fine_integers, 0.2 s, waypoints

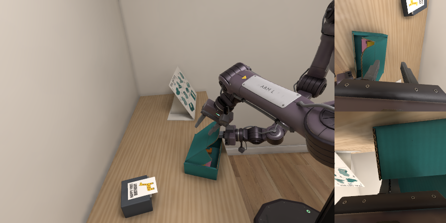R 539 -70 912, 99 -7 -13, 7 100 1, 2. L 556 82 1058, 52 -7 -85, 85 -1 52, 52. Base. Camera 483 673 1494, 31 -81 -50, -95 -29 -11
53922,-7039,91172,643,17042,-421,208,55582,8151,105823,19179,18578,4715,5211,0,0,0

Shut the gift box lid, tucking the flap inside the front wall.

53980,-7230,90972,686,17132,-362,0,55138,5504,105223,19908,18446,4996,5211,20,-26,-3
